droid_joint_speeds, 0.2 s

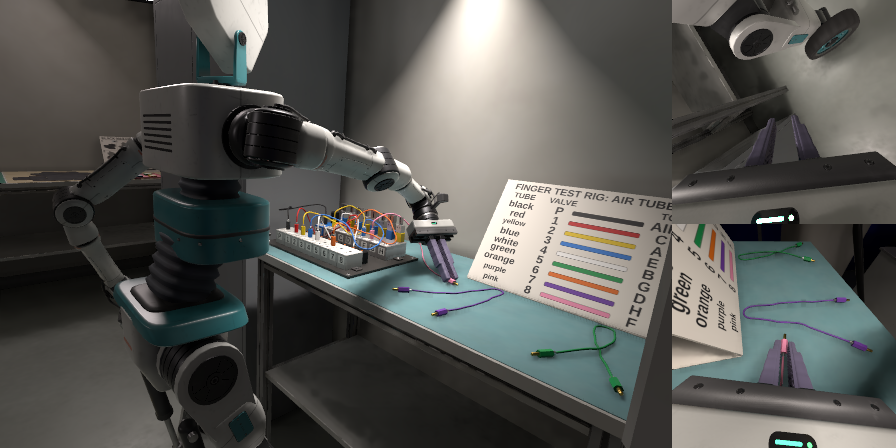R joints 81 -4 -130 20 92 -102 -45, 555 -299 867, -27 -68 -68, -93 37 0, 13. L joints -52 17 11 74 113 -27 -30, 63 372 513, 49 -19 -85, -77 36 -52, 30. Torso joints 374. Base. Camera -325 -834 1207, 65 73 -21, 75 -65 5

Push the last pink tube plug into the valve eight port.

[-0.01, -0.01, 0.00, -0.02, 0.00, 0.00, -0.01, 1.00, 0.00, 0.00, 0.00, 0.00, 0.00, 0.00, 0.00, 0.77, 0.000, 0.000, 0.000, 0.00]
